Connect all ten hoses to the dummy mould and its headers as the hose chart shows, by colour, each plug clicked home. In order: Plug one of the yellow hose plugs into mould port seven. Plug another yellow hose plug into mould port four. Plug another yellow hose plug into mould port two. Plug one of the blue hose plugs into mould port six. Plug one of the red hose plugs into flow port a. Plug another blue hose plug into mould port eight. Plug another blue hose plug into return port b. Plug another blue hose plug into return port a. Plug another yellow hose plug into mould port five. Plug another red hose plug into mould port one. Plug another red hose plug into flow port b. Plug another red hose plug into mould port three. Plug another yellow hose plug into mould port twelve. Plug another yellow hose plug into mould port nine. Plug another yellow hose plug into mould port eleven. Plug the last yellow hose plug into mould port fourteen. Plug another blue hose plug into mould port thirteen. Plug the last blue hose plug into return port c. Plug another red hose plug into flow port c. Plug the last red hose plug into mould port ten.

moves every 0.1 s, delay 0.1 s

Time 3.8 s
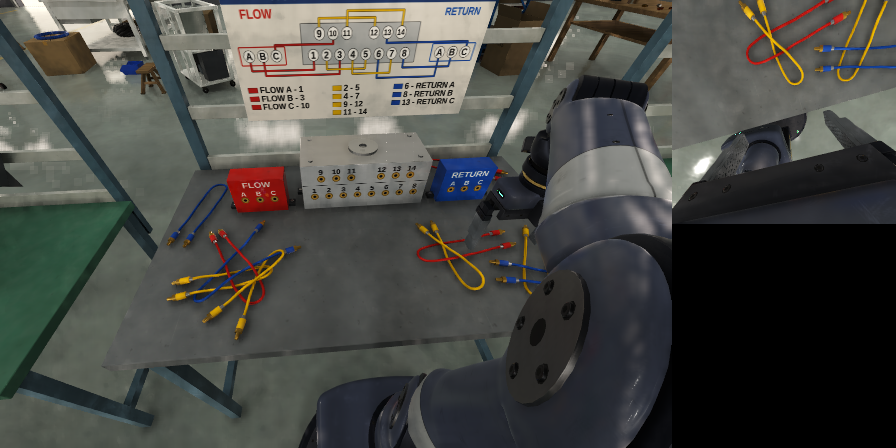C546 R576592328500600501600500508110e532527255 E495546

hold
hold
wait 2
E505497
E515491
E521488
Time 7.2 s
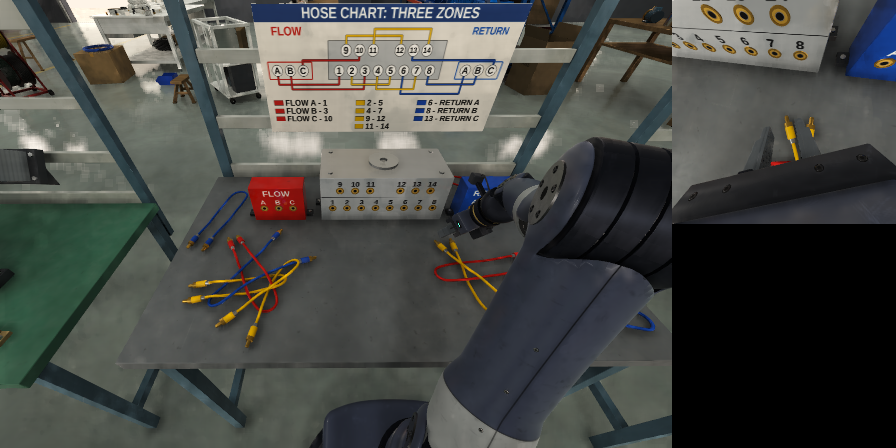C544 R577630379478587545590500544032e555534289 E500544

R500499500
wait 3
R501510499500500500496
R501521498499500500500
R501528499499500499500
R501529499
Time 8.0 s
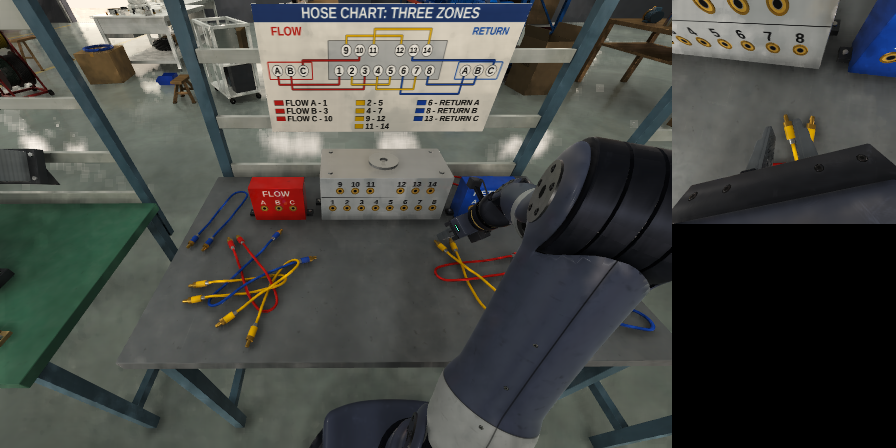C544 R577636379478587544590500544028e557536293 E500544

R501523499
R501514499
R500507499
hold
hold
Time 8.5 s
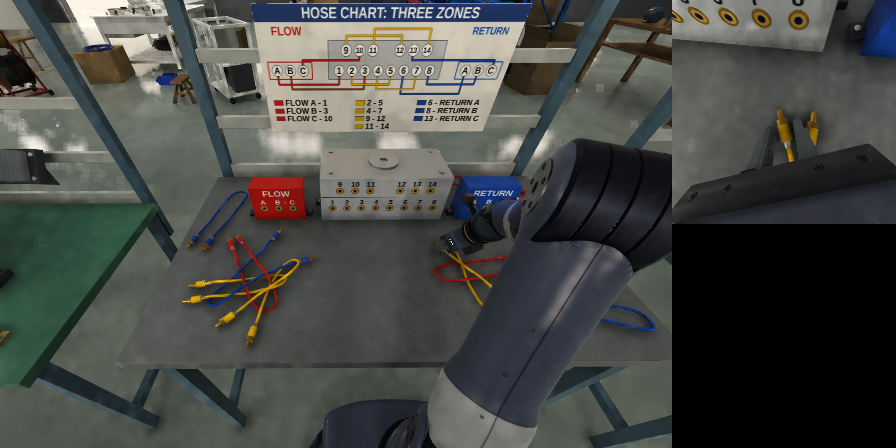C544 R577645379478587544590500544028e559538297 E500544

R500499499500500500472
hold
hold
hold
hold
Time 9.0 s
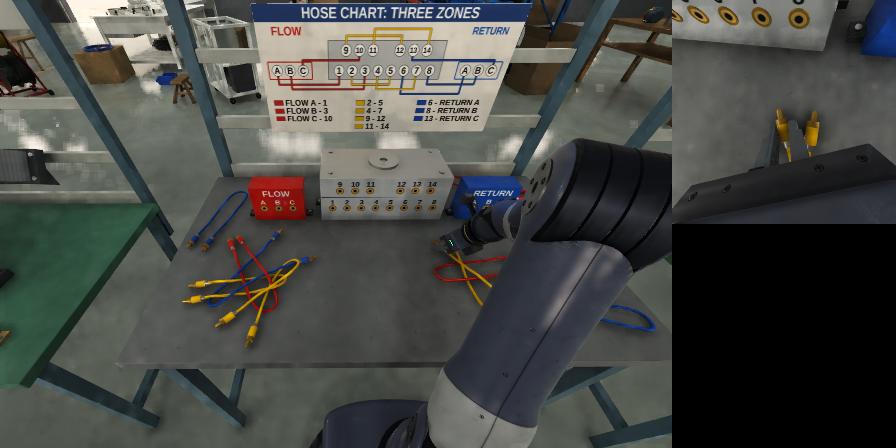C544 R577645379478587544590500544015e559538297 E500544

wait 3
R500486500
R501471500500501500500
R502454498501503500500
R503442496502505501500
R505435494502508501500
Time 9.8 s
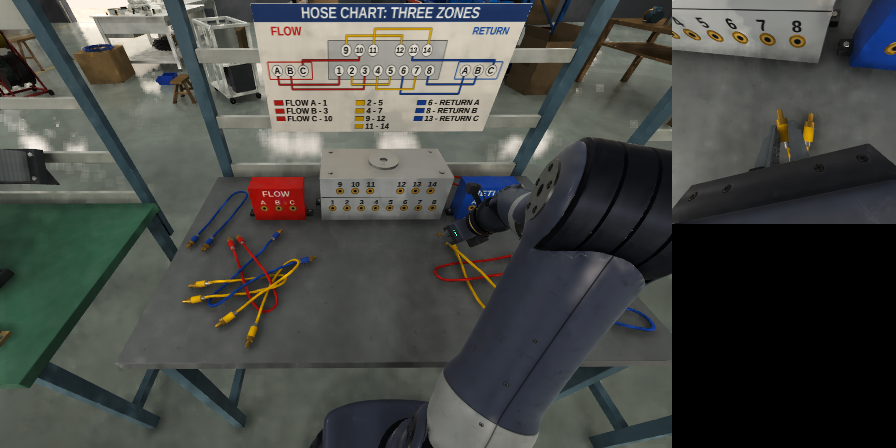C544 R578630378480587545591500542015e554533287 E500544

R506435494503510501500
R507433493504511502500
R508434493504512502500
R508432493505511501500
R507433493505510501500
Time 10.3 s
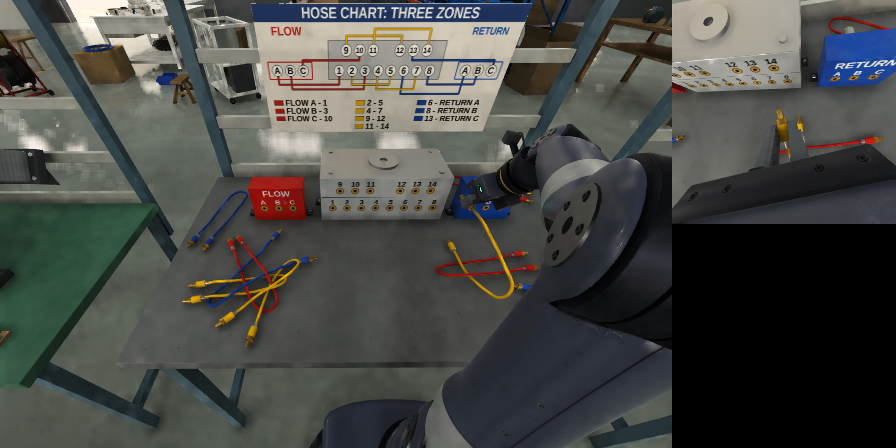C544 R582594375487583555597500523015e545529270 E500544

R507433494506509501500
R506434495507507501500
R506432495507506501500
R506433495508505501500
R506434495508505501500
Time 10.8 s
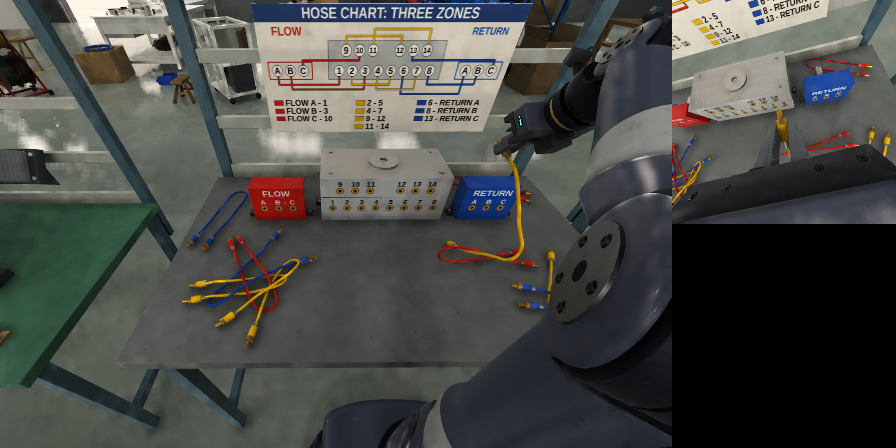C544 R585557372494575566600500509015e542528263 E500544

R504435495508505501500
R498440497507504500500
R490449499506504500500
R478463501505503500500
R467476503504502500500
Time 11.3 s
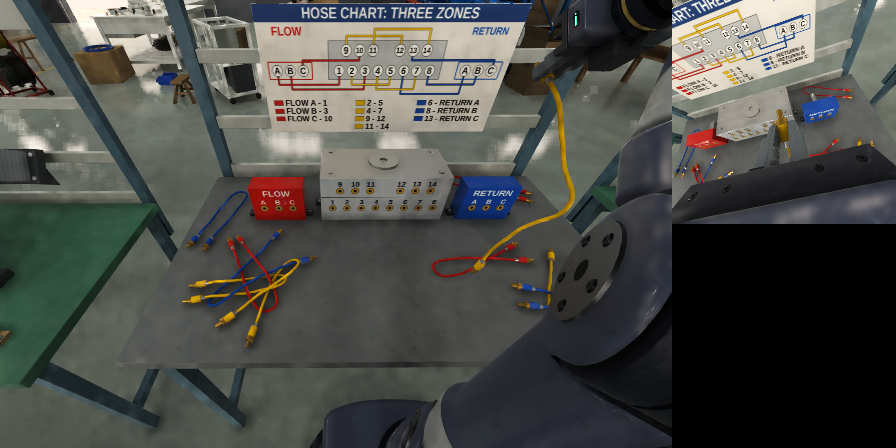C544 R581525370500566575600500500015e541528263 E500544

R463488504
R464496505
R467501505
R468504504
R469508505499500500500
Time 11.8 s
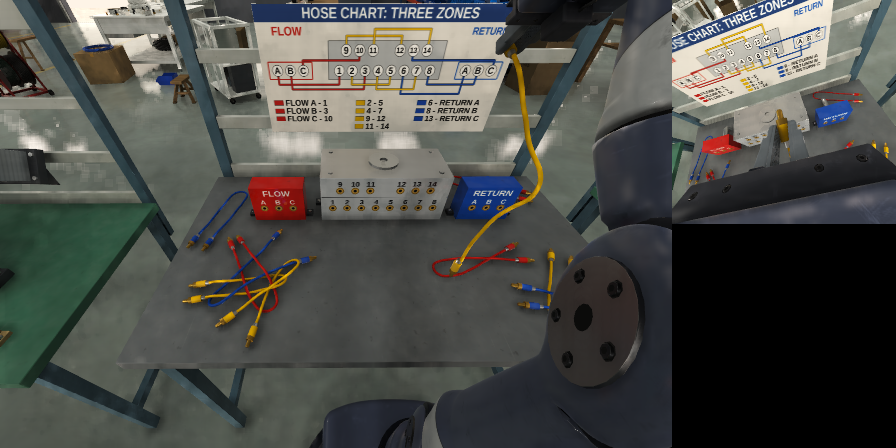C544 R564522373500564577600500499014e539528258 E500544

R471513506
R477520507498500500500
R483526507
R491531507497499501500
R498536506496499501500
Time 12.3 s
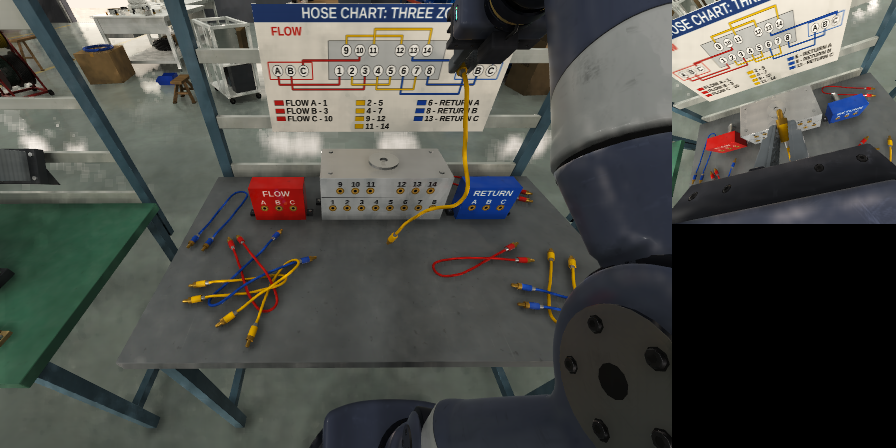C544 R551533376501566575600500499014e539528256 E500544

R505544507495500500500
R509551508495500500500
R511558509495500500500
R512563510494500500500
R512566510493500500500
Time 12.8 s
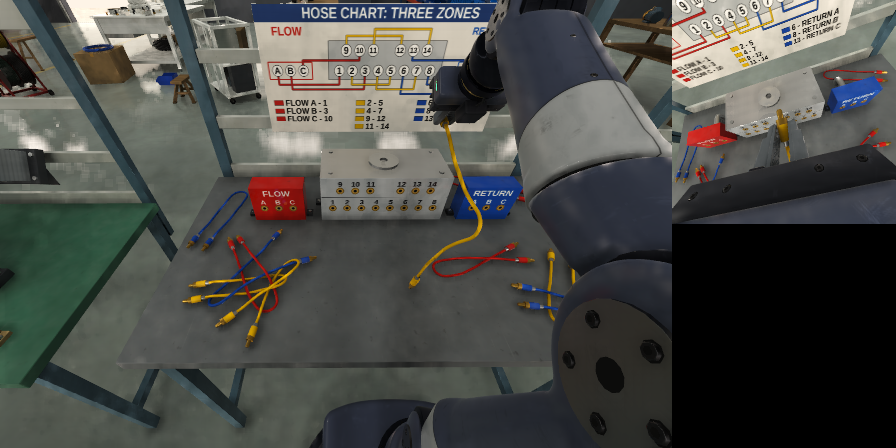C544 R554560381500573569600500500014e539528259 E500544

R512565510493500500500
R512564510494500500500
R512564510494500500500
R512566510494500500500
R511565511494500500500
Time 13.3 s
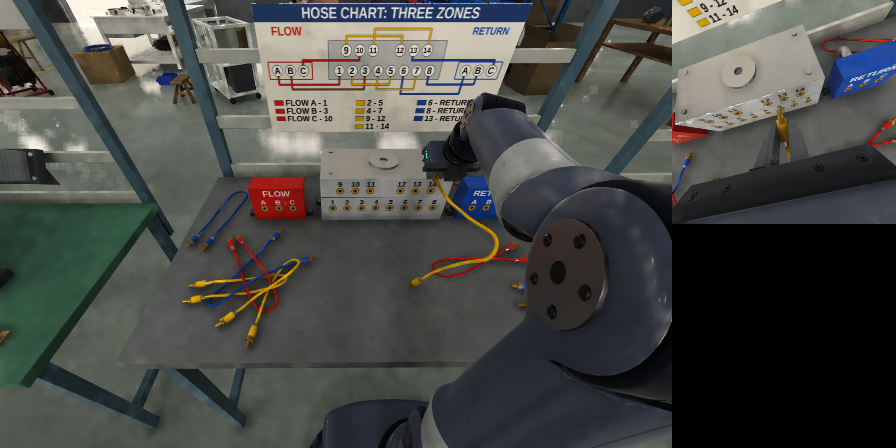C544 R561596387500581559600500500014e543529274 E500544

R510560513495500500500
R508556515496500500500
R505547516
R503538517499501500500
R501526515
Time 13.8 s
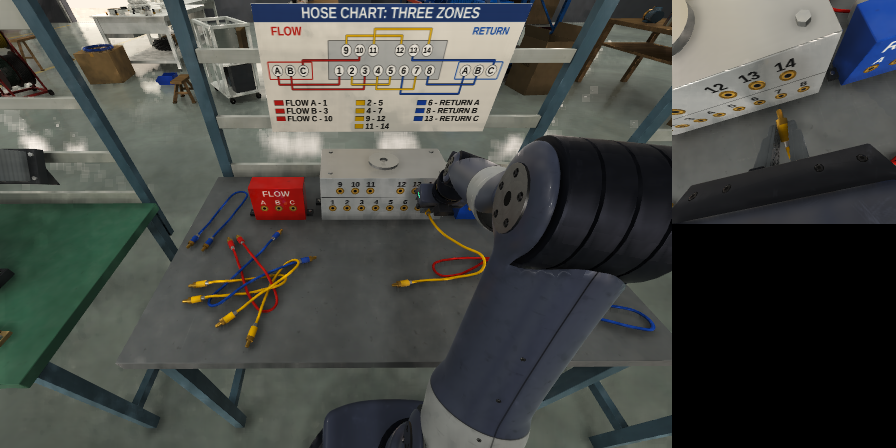C544 R565626395500585553600501500014e547535294 E500544

R500519512
R500509506500500500500
hold
hold
hold
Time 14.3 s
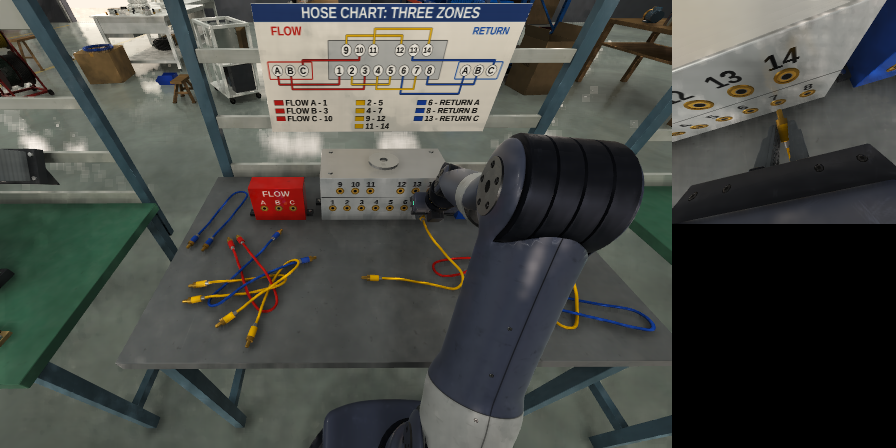C544 R565633399500585553600500499014e548537299 E500544

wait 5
R501498499
hold
R500499499
hold
hold
hold
R501502501500499499500
R501505503
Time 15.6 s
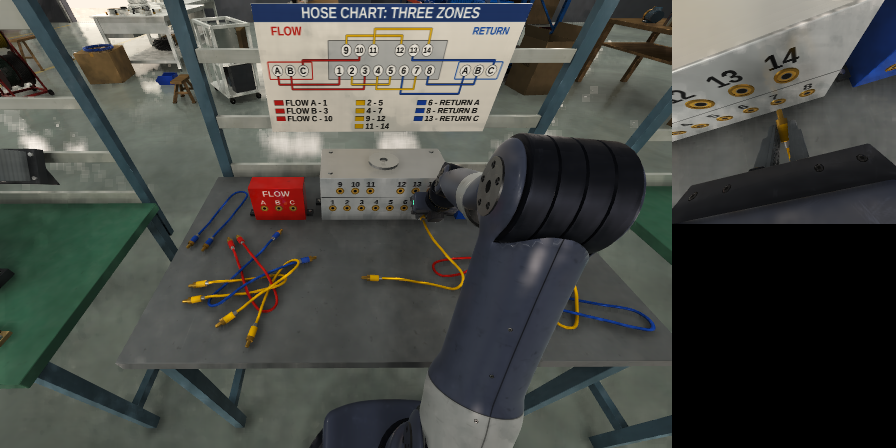C544 R565633399500585553600500499014e548537299 E500544

R501504504
R500501505
R500499505
R500499505
R500499506
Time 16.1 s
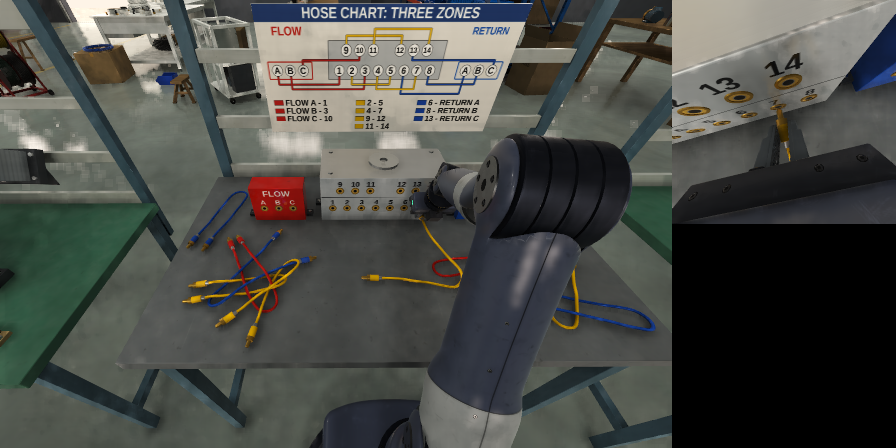C544 R566634402500585552600500500014e549539302 E500544

R500500507
hold
R500499503
R500499502
hold
R500499503
R500499506
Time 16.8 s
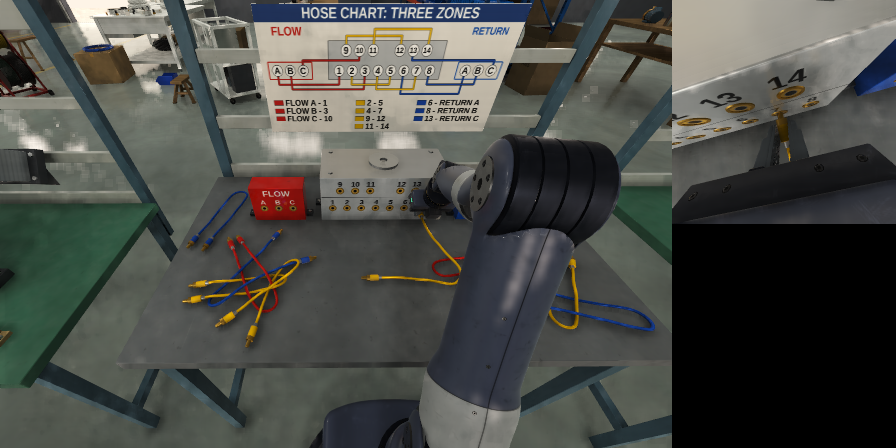C544 R565635404500585552600500500015e549539303 E500544

R500499510
R500499511
R500499513
hold
hold
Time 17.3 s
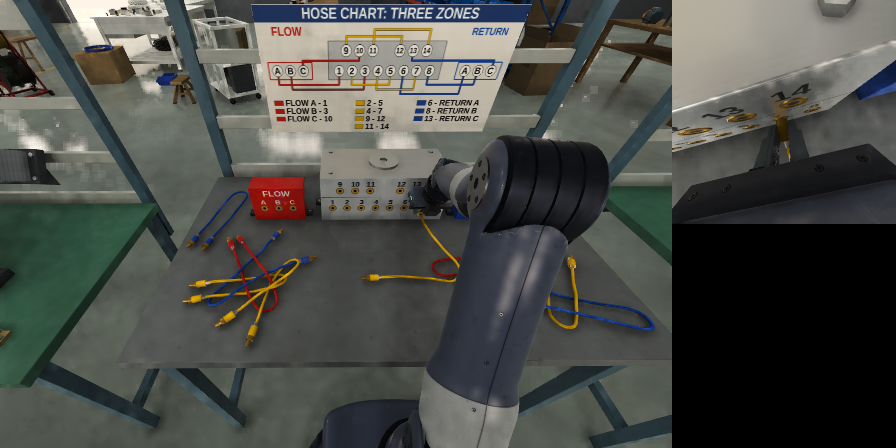C544 R565635407500586551600500500015e549541306 E500544

R500499504
R500499500
R500499498
R500499496
hold
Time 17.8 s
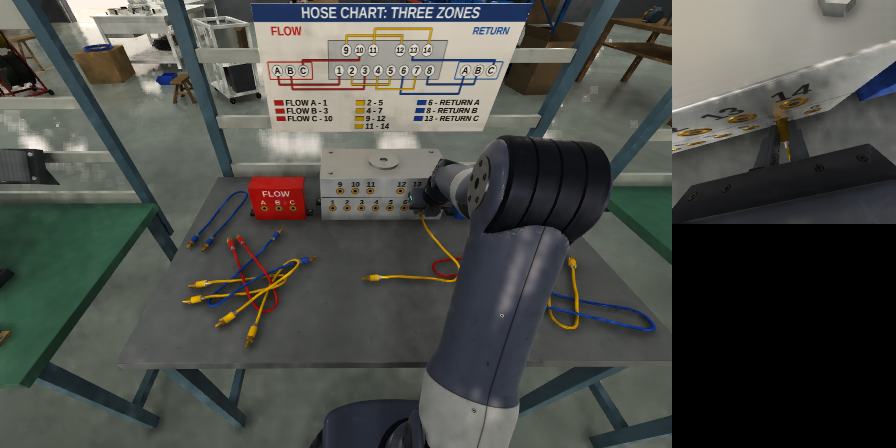C544 R566635406500585552600500500015e549540304 E500544

hold
R500499499500500500500
hold
hold
hold
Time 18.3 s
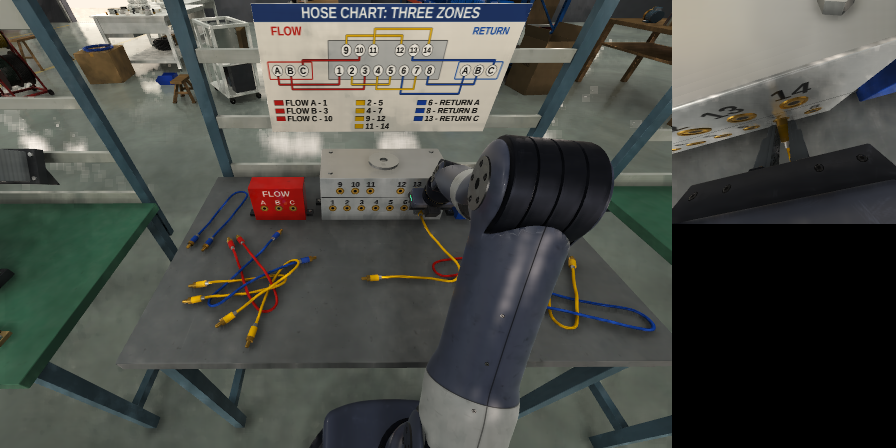C544 R565635406500585553600500500015e549540304 E500544

R500499498500500500511
hold
hold
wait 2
R500490496500499500500
R499479491499498500506
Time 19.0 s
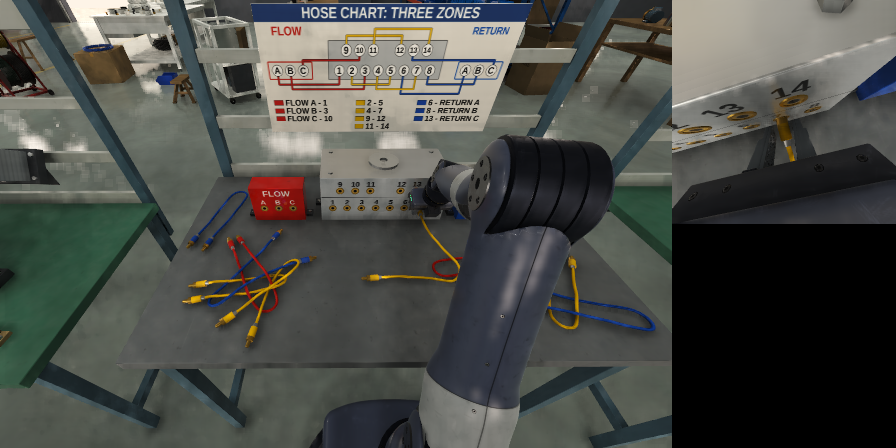C544 R565634405500585553600500500026e549539303 E500544

R492474481499491500500
R483475472500481500500
R477483467500474501500
R473493466499470501500
R471500466499468500500
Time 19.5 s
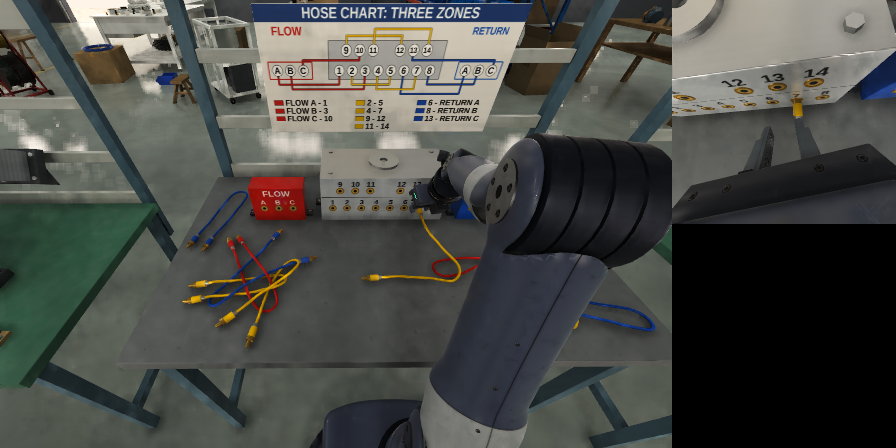C544 R558623393485585550595499530032e547533290 E500544

R471500465499467500500
R472500464499467501500
R472500464499467501500
R473501464499468500500
R473503463499467500500
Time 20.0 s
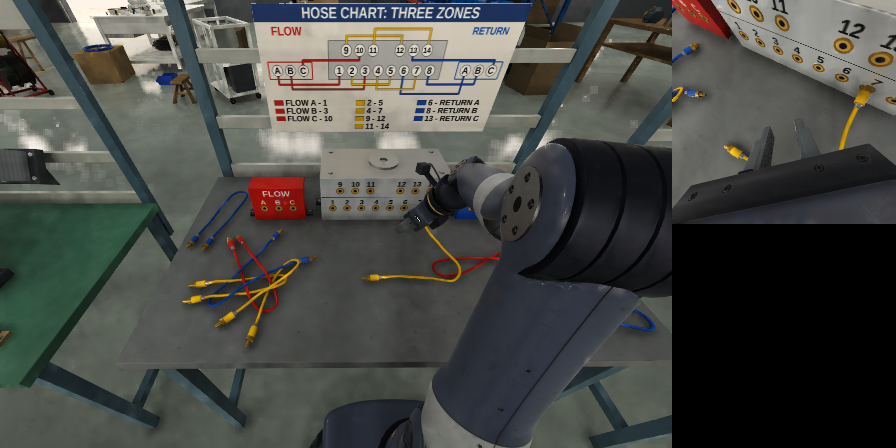C544 R542623375460586532562500579032e546531284 E500544

R474506463499468500500
R476509466499470500500
R480510470499474500500
R483511475499478500500
R487511480500483500500
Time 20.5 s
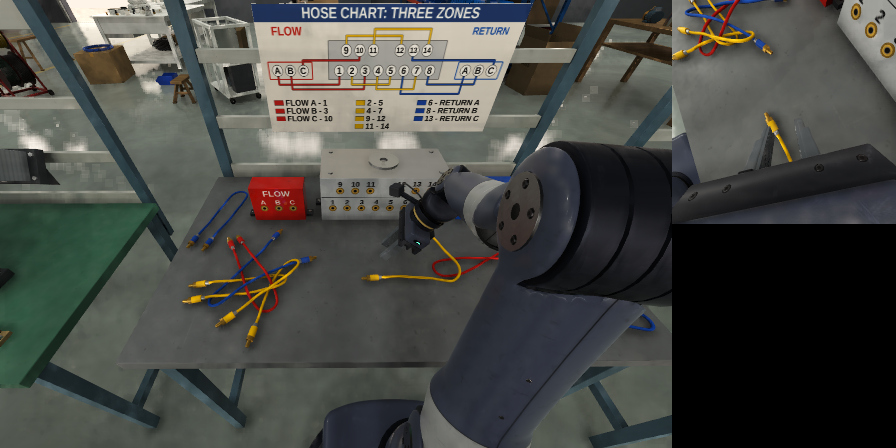C544 R529628357451587506512500599032e544531283 E500544

R491509485500487500500
R496505491500493500500
hold
R500500499
hold
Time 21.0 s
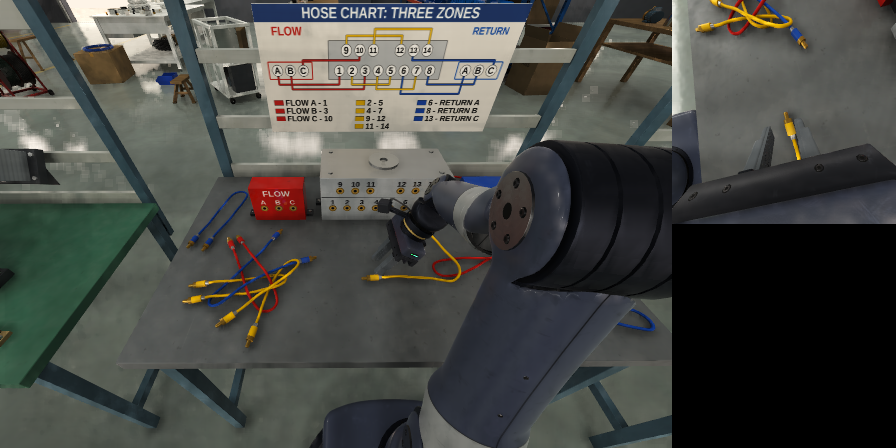C544 R526631352451587498497500600032e543531284 E500544

hold
hold
hold
R500500501
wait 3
R500510500500498500497
R499520502500497500497
